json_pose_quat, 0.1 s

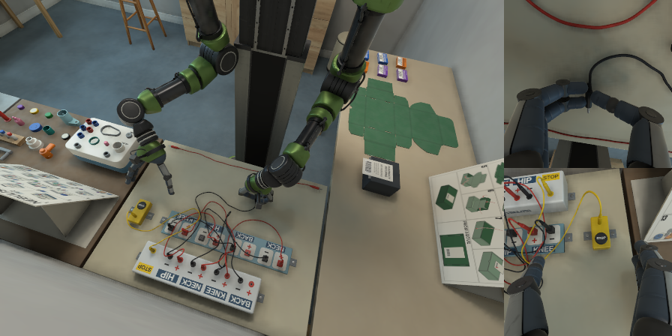R 405 -260 104, 59 2 -80, 0 -100 -2, 126, tips 0 -75 145, 12 74 147, -12 74 147. L 307 85 14, 0 0 -100, 18 -98 0, 4, tips 0 12 127, 12 -9 130, -12 -9 130. Base. Camera 664 124 810, -52 -10 -85, -28 96 6
{"right": {"position": [0.405, -0.260, 0.104], "rotation": [0.010, -0.950, 0.002, -0.313], "gripper": 0.126, "thumb": [0.000, -0.075, 0.145], "index": [0.012, 0.074, 0.147], "middle": [-0.012, 0.074, 0.147]}, "left": {"position": [0.307, 0.085, 0.014], "rotation": [0.000, 0.996, 0.089, -0.002], "gripper": 0.004, "thumb": [0.000, 0.012, 0.127], "index": [0.012, -0.009, 0.130], "middle": [-0.012, -0.009, 0.130]}, "base": [0.000, 0.000, 0.000]}

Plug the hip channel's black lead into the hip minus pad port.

{"right": {"index": [0.012, 0.074, 0.146]}, "left": {"position": [0.307, 0.085, 0.027], "gripper": 0.000, "thumb": [0.000, 0.009, 0.126], "index": [0.012, -0.007, 0.129], "middle": [-0.012, -0.006, 0.128]}}
